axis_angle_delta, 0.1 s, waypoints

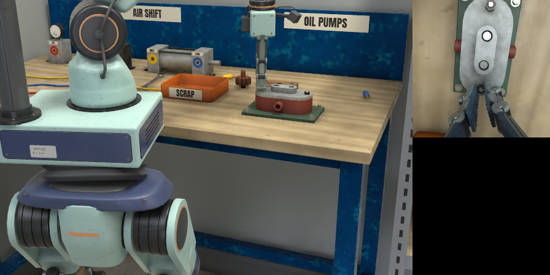R 398 -296 80, 1 0 -100, -100 -10 -1, 12. Camera -1048 -367 487, 92 14 -36, 14 -99 -2

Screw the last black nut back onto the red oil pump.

position: 0.0 0.0 0.0; rotation: 0.02 -0.01 -1.00 15.8; gripper: 0.0
